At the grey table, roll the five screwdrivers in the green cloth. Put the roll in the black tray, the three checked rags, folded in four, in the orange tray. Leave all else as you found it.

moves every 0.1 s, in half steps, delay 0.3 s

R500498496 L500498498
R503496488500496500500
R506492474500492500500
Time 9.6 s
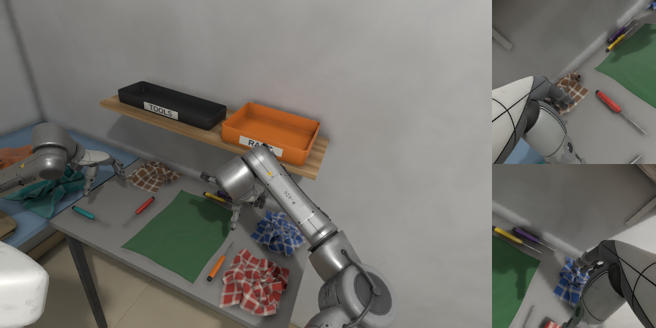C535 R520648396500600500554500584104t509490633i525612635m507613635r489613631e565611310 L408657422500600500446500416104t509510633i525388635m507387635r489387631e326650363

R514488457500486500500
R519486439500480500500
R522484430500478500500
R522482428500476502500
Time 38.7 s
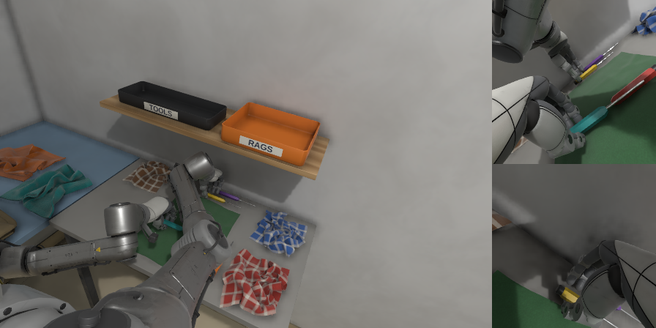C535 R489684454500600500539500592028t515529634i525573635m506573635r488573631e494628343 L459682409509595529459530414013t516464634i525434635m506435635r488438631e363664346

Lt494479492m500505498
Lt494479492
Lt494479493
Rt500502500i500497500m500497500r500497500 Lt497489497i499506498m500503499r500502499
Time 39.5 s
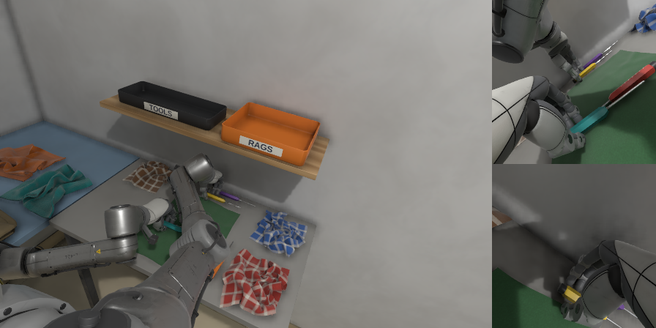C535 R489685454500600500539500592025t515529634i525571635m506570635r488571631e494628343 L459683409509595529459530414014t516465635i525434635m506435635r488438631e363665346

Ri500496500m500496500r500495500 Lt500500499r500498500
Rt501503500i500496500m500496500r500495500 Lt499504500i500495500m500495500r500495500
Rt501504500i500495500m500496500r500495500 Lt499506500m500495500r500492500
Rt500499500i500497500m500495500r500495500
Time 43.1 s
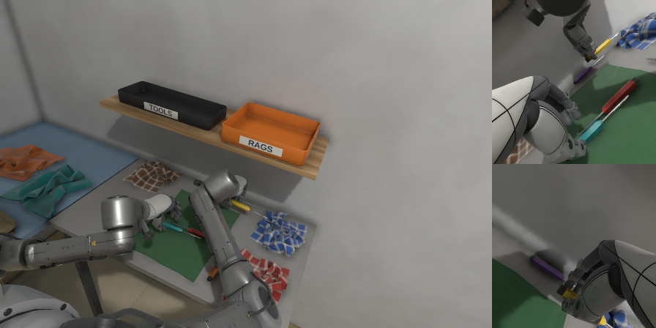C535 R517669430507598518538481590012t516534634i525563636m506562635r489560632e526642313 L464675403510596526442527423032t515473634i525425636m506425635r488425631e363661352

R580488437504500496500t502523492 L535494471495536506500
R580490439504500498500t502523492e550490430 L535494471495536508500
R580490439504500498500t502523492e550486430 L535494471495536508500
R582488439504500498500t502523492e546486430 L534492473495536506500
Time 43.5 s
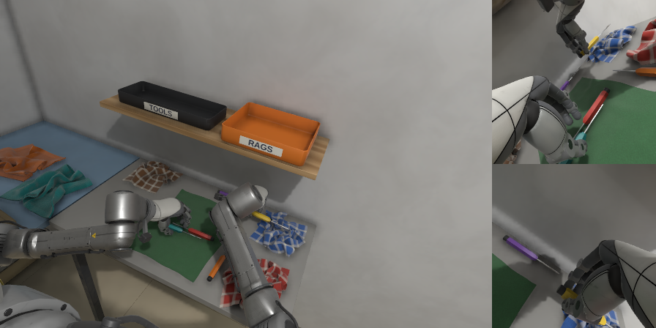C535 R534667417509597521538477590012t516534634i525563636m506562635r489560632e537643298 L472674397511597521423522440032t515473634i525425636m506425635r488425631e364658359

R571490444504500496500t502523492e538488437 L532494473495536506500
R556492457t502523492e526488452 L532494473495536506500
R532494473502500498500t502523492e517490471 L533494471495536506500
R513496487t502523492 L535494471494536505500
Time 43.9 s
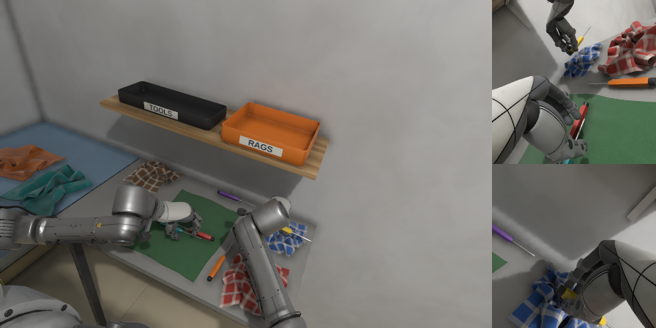C535 R550666405510596525537473589012t516534634i525563636m506562635r489560632e546640283 L479673391511598515409516461032t515473634i525425636m506425635r488425631e367652368

Rt502523492 L534494473493536507500
Rt502523492 L534492473495536508500
Rt502523492 L534492473495536506500
Rt502523492 L535492471495536506500
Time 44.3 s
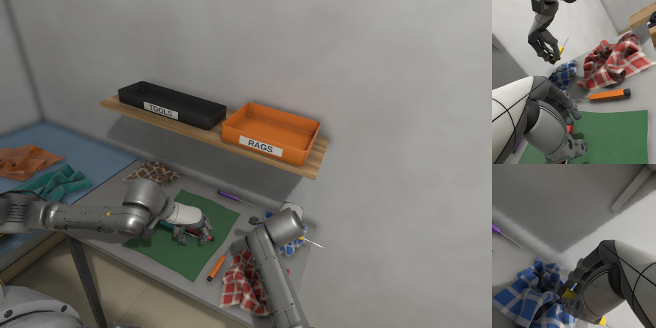C535 R555665401511596526537472589012t516534634i525563636m506562635r489560632e549639279 L487673385509599509402510485032t515473634i525425636m506425635r488425631e372645376

Rt502523492 L535494471495536506500e543452536
Rt502523492 L535494471495536506500
Rt502523492 L534494473494534505500
Rt502523492 L535492471495536508500
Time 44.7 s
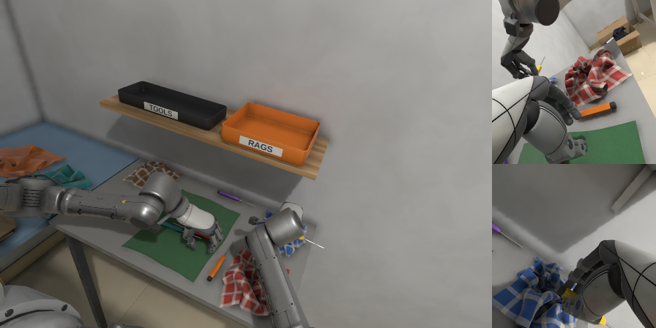C535 R555665401511596525537472589012t516534634i525563636m506562635r489560632e549639279 L494672379505600505401505511032t515473634i525425636m506425635r488425631e380636383

Rt502523492 L532496473495532506500
Rt502523492 L524502478496524504500
Rt502523492 L515510485498516502500
Rt502523492 L506518495
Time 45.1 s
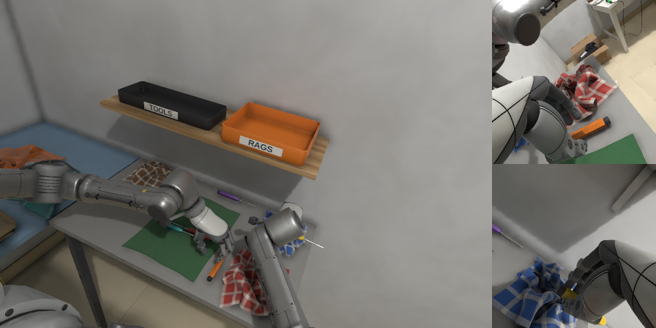C535 R555665401511596525537472589012t516534634i525563636m506562635r489560632e549639279 L501671374501600501406500535032t515473634i525425636m506425635r488425631e391627388

Rt502523492 L502520498
Rt502523492 L500516498
Rt502523492 L498510498
Rt502523492
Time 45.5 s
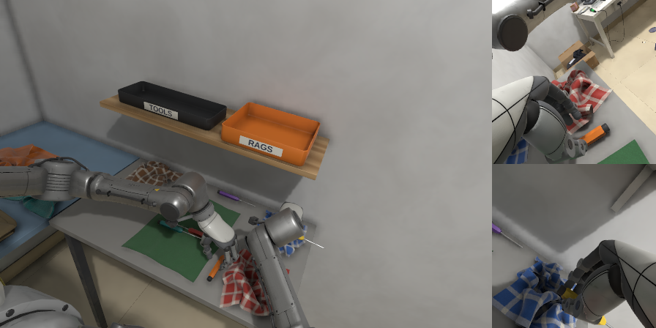C535 R555665401511596525537472589012t516534634i525563636m506562635r489560632e549639279 L504675372500600500409500541032t515473634i525425636m506425635r488425631e394627387

Rt502523492
Rt502523492 L498498500
Rt502523492
Rt502523492
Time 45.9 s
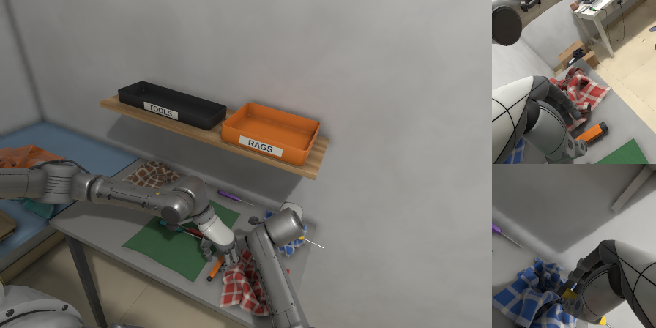C535 R555665401511596525537472589012t516534634i525563636m506562635r489560632e549639279 L504677372500600500409500541032t515473634i525425636m506425635r488425631e394628386

Rt502523492
R494496499t502523492 L494498499
R494496501t502523492
Rt502523492
Rt502523492
Rt502523492
Rt502523492
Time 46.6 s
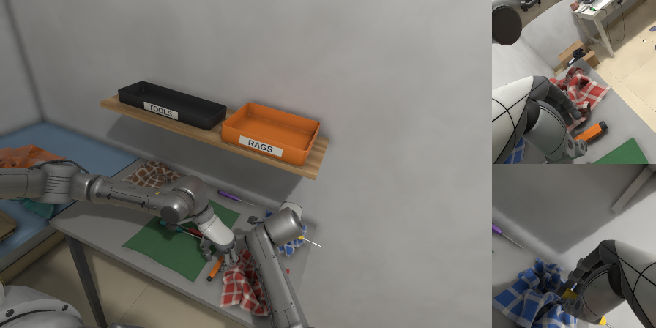C535 R554665402511596525537472589012t516534634i525563636m506562635r489560632e548639279 L504677372500600500409500541032t515473634i525425636m506425635r488425631e394628386

Rt502523492 L498502500
Rt502523492 L496508500
Rt502523492 L496518500
Rt502523492 L496522500
Rt502523492 L496526500
Rt502523492 L496524500
Rt502523492 L498520500
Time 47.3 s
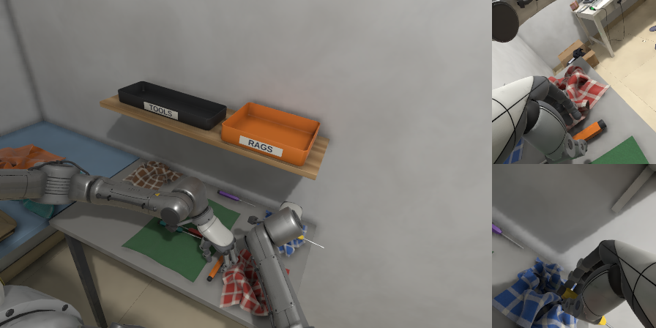C535 R554665402511596525537472589012t516534634i525563636m506562635r489560632e548639279 L504679372500600500409500541032t515473634i525425636m506425635r488425631e394629385

Rt502523492 L498512500
Rt502523492 L496506500
Rt502523492
Rt502523492
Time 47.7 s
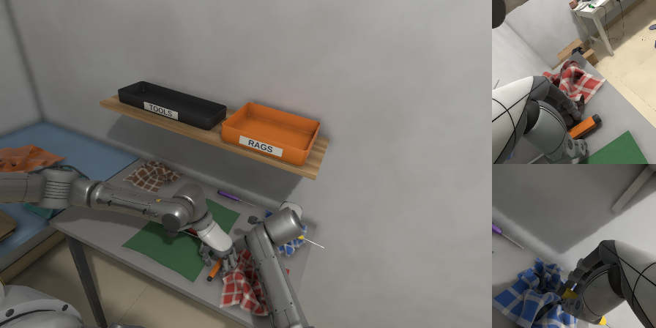C535 R554665402511596525537472589012t516534634i525563636m506562635r489560632e548639279 L504684372500600500409500541032t515473634i525425636m506425635r488425631e394631384

Rt502523492 L498498498
Rt502523492 Lt500498500i500502500m500502500r500502500
Rt502523492 Lt501495500i500505500m500505500r500505500
Rt502523492 Lt501495500i500505500m500505500r500505500
Rt502523492 Lt501495500i500506500m500505500r500505500
Rt502523492 Lt501496500i500506500m500505500r500505500
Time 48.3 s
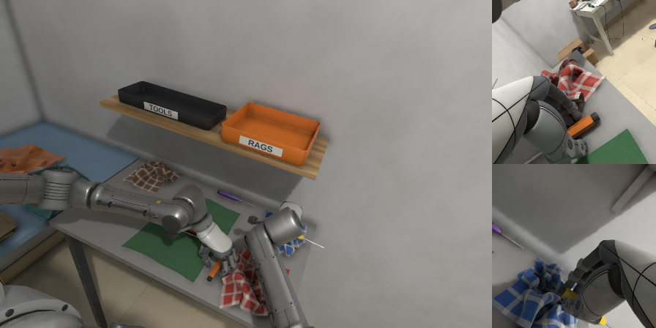C535 R554665402511596525537472589012t516534634i525563636m506562635r489560632e548639279 L503685372500600500409500541030t515472634i525426636m506426635r488426631e394631384

Rt502523492 Lt501496500i500506500m500505500r500505500
Rt502523492 Lt501496500i500506500m500505500r500506500
Rt502523492 Lt500499500i500502500m500501500r500506500
Rt502523492 Lt501492498i499505498m500502499r500506500
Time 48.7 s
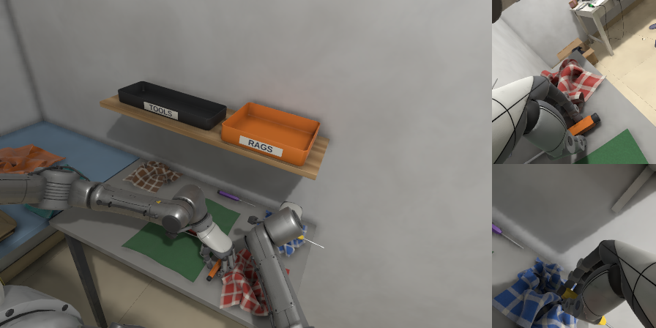C535 R554665402511596525537472589012t516534634i525563636m506562635r489560632e548639279 L503685372500600500409500541017t516466634i525434636m506433635r488432632e394631384

Rt502523492 Lt502483494i498509496m500504497r500503499
Rt502523492 Lt502477491i498512495m500505497r500505498
Rt502523492 Lt502478492
Rt502523492 Lt502479493i498513496m500505499
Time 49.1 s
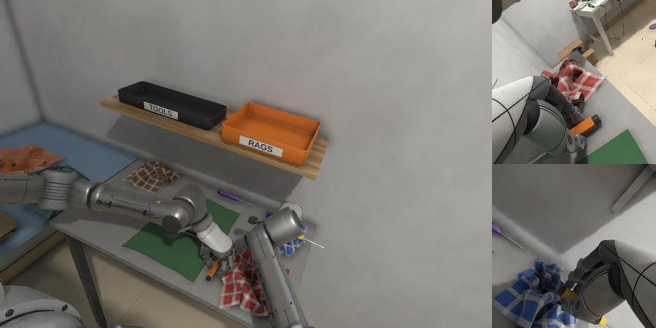C535 R554665402511596525537472589012t516534634i525563636m506562635r489560632e548639279 L503685372500600500409500541014t516466635i525436636m506435635r488437632e394631384

Rt502523492 Lt502479493m500505498
Rt502523492 Lt502479493
Rt502523492 Lt502479493i499513495
Rt502523492 Lt502479493
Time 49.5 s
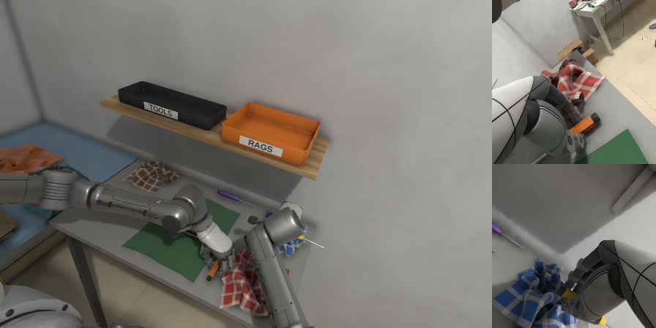C535 R554665402511596525537472589012t516534634i525563636m506562635r489560632e548639279 L503685372500600500409500541013t516465634i524436636m507436635r488438632e394631384

Rt502523492 Lt502479493
Rt502523492 Lt502478492
Rt502523492 Lt502478493
Rt502523492 Lt501478493
